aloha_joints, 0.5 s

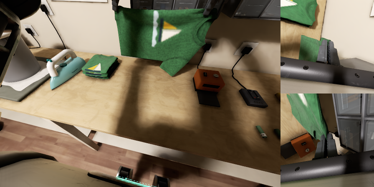R joints 118 18 -100 57 -89 77 -50, 651 -135 353, 57 0 -82, 82 -1 57, 4. L joints 114 20 -94 54 -112 91 -56, 655 243 354, 52 39 -76, 84 -5 55, 4. Torso joints 438. Base. Head 12 49. Camera 116 16 428, 64 14 -76, 21 -98 0
[1.989, 0.352, -1.648, 0.947, -1.956, 1.597, -0.983, 0.03, 2.065, 0.316, -1.737, 0.991, -1.555, 1.344, -0.873, 0.03, 0.438, 0.000, 0.000, 0.000, 0.209, 0.856]

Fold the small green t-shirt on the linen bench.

[1.983, 0.442, -1.650, 1.140, -1.945, 1.646, -0.896, 0.03, 2.072, 0.385, -1.743, 1.151, -1.553, 1.363, -0.784, 0.01, 0.438, 0.000, 0.000, 0.000, 0.209, 0.857]
